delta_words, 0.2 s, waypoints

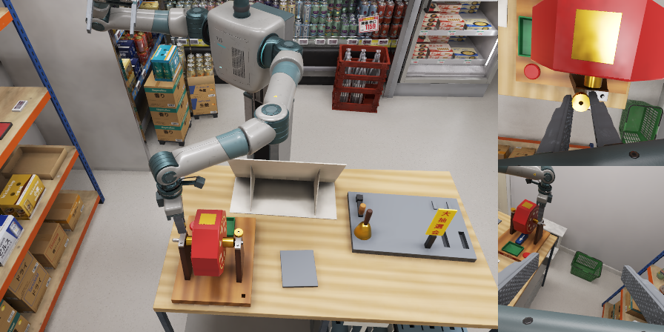R -492 605 1242, 0 51 -86, -97 -20 -12, 128. L -238 973 689, 1 100 0, 21 0 -98, 25. Base. Camera 1216, -2 72 69, 100 3 0

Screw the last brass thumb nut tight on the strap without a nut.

R away 1 tipaway 0 L right 1 down 8 tipaway 0 close 25 B500500500
